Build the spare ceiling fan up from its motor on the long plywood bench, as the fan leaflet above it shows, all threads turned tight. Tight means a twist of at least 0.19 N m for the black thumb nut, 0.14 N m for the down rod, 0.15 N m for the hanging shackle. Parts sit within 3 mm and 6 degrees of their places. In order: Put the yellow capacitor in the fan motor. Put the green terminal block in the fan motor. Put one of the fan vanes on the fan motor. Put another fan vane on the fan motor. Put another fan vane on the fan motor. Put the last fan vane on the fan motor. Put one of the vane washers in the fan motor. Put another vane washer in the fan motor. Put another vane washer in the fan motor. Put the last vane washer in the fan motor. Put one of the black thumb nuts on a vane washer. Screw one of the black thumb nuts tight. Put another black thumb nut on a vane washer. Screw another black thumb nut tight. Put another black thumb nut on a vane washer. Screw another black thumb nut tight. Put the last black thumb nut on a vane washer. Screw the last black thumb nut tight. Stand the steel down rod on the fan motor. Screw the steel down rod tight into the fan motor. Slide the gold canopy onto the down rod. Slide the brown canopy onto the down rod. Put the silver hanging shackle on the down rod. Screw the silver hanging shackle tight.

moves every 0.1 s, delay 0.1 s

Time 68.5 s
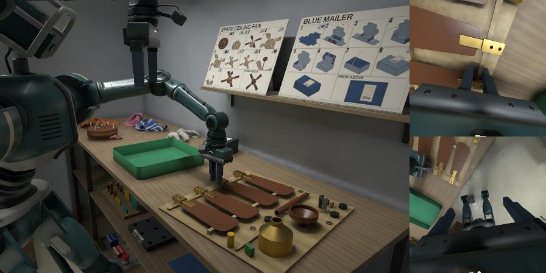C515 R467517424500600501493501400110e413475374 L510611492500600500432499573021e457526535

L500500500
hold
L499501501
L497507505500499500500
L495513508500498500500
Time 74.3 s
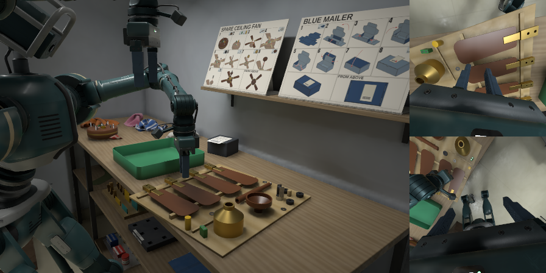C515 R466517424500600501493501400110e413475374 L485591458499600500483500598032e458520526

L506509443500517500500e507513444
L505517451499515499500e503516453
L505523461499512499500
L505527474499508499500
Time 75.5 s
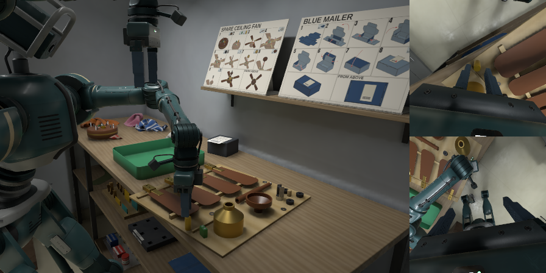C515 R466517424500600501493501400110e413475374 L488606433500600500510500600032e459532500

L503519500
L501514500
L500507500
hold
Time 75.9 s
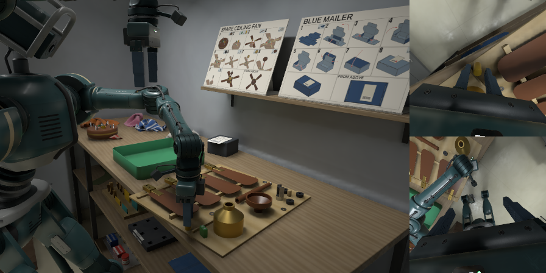C515 R466517424500600501493501400110e413475374 L489613433500600500510500600032e459537498

hold
L500500500
L500500500500500500468
hold
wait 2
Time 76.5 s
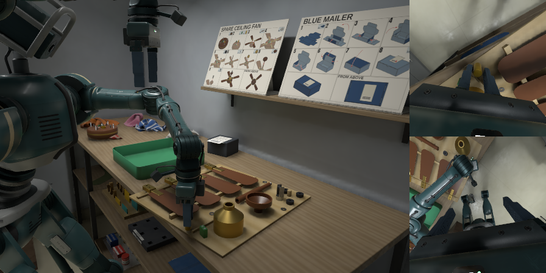C515 R466517424500600501493501400110e413475374 L489613433500600500510500600018e459537498

hold
hold
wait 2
L501483501
L501465503500499500500e500478507
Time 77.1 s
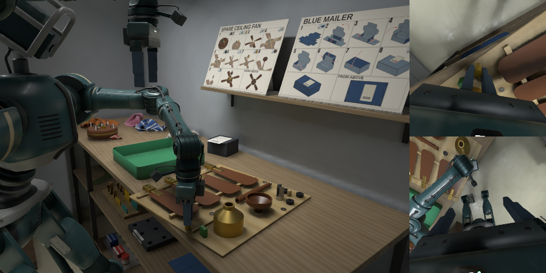C515 R467517424500600501493501400110e413475374 L489611433500600500510500600017e459536499

L503453509500497499500e500470512
L504452519500496500500e499469521
L508458532500493500500
L511466543500490500500
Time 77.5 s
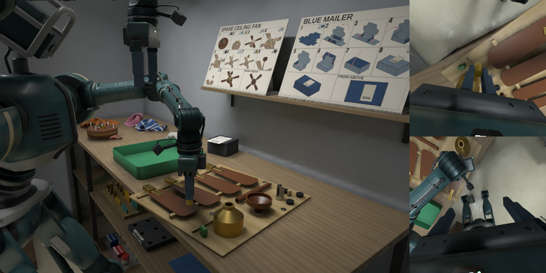C515 R466517424500600501493501400110e413475374 L491594439501600500505500600017e459526504

L513479552500488501500
L515489558500486501500e495492547
L515496561500485500500e493494546
L514498562501486500500e490496545
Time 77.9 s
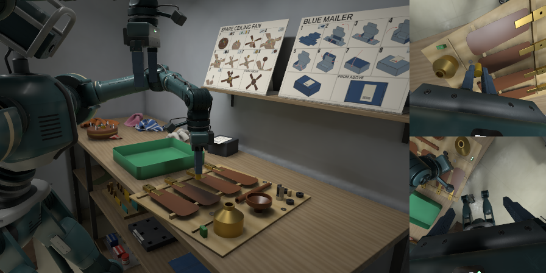C515 R467517424500600501493501400110e413475374 L496586462500600499486501599017e458520522

L511500563501486500500e488499544
L509500563500485500500e485500544
L507500563500485500500e483501542
L505500564500486501500e481501539
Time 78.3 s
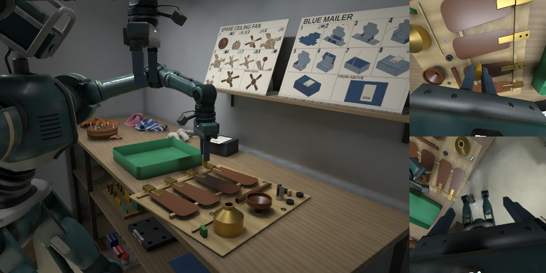C515 R466517424500600501493501400110e413475374 L501586492500600499463501593017e451519546

L503499564501486500500
L500499563501486500500
L497500563500485500500
L494500563500485500500e473504533
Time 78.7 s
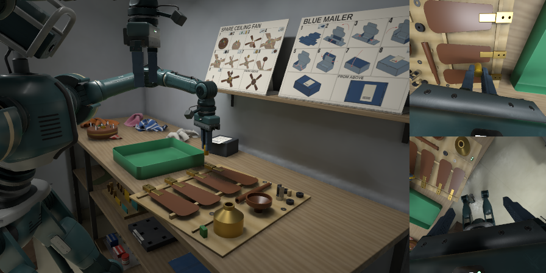C515 R466517424500600501493501400110e413475374 L501585519500600499444501583017e441521563

L491499563501486500500e471504531
L488499562501486500500e471505528
L485500562500485500500e469507527
L482500561500485500500e467507525
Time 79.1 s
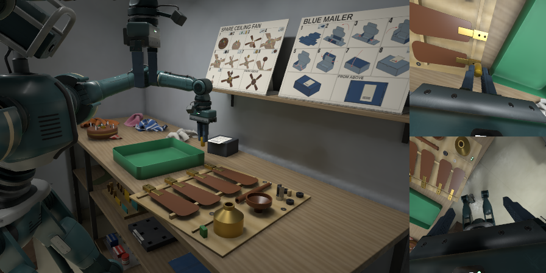C515 R466517424500600501493501400110e413475374 L496585545500600500427500569017e428523575

L479499560500486500500
L476499558500486500500
L473500558501485501500
L471500556501485501500
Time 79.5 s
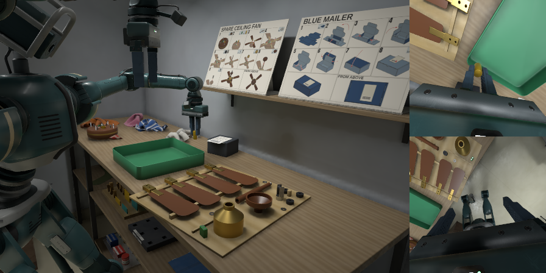C515 R466517424500600501493501400110e413475374 L486585570500600500414500552017e412528585

L468500555500486500500
L465500553500486500500
L463499552500485500500
L461499550501485501500
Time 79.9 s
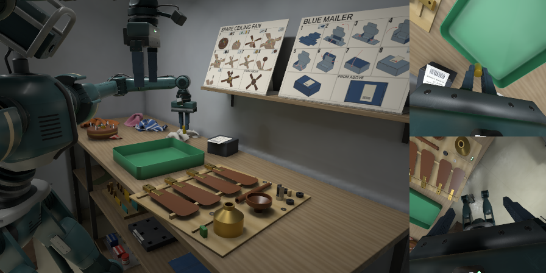C515 R466517424500600501493501400110e413475374 L473585590500600499406501535017e400534589

L459500548501485501500
L457500547500486500500
L455500545500486500500e471520500
L454500543500485501500e475521498
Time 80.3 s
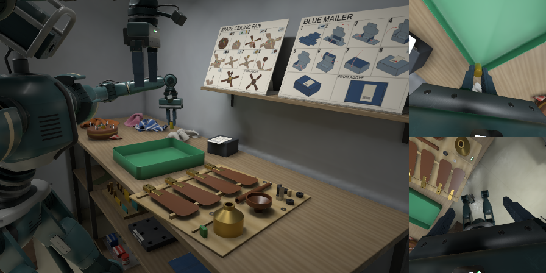C515 R466517424500600501493501400110e413475374 L453585613501600499401501512017e383544591

L453500541501485501500e476517497
L451501540500486500500e476511497
L449501538500486500500e474502497
L449500537500485501500e474494496
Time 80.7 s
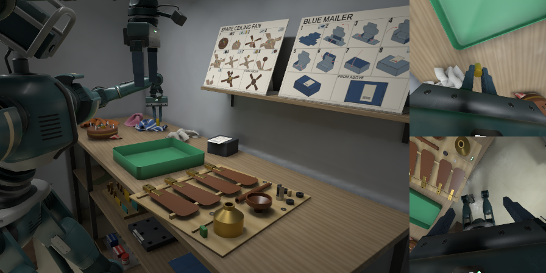C515 R466517424500600501493501400110e413475374 L435585628501600499400501493017e375549590

L449499536501485501500e478492497
L448500535501486500500e482497497
L448500534501486500500e486499497
L450500532500486500500e492499498
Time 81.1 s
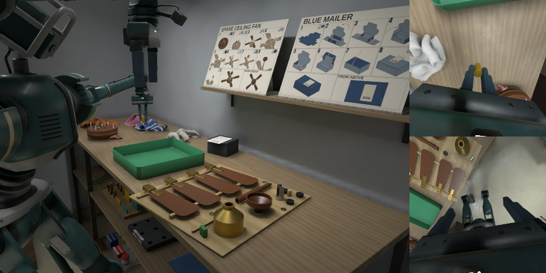C515 R466517424500600501493501400110e413475374 L410585645501600500405501469017e364547588

L458500527500489501500
L470501520500492501500
L485500511
L496500503501498500500
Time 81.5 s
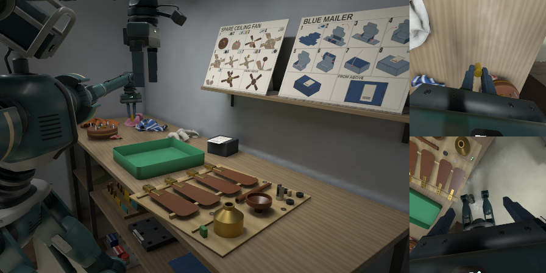C515 R466517424500600501493501400110e413475374 L396585653500600499410500457017e363546588

L500500500
hold
B499500501
B496505508
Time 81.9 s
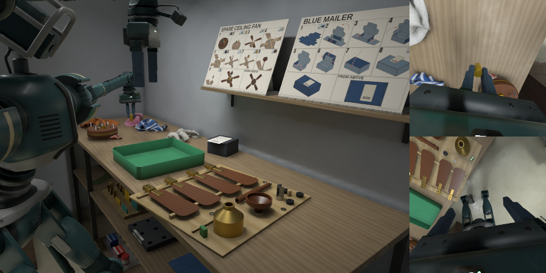C515 R466517424500600501493501400110e413475374 L396585653500600500410500456017e363546588

B491513519
B486521531
B482526539
B480527542
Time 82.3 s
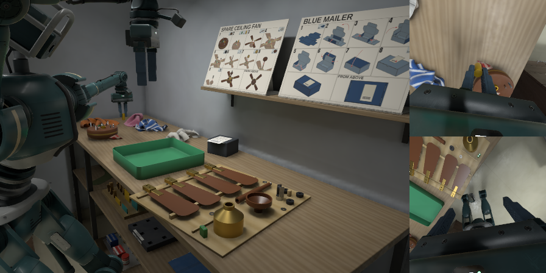C515 R464517441500600501502501400110e415475386 L375585663500600500414500449017e348546595

B481525538
B486520530
B492511517
hold
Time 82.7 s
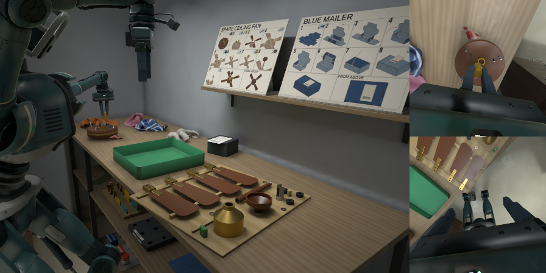C515 R459516459500600500511500401110e415475399 L350585672501600500419500442017e329546602

hold
hold
hold
hold
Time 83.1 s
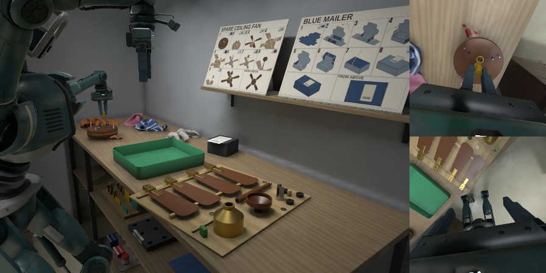C515 R459517458500600501510501401110e415475399 L351585672500600500419500442017e330546602

hold
hold
hold
L497506501
L495511502
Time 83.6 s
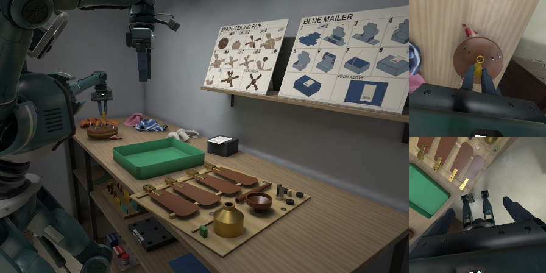C515 R459517458500600501510501401110e415475399 L351586672500600500419500442017e329546602

L496512502
L499510501
L500506500
hold
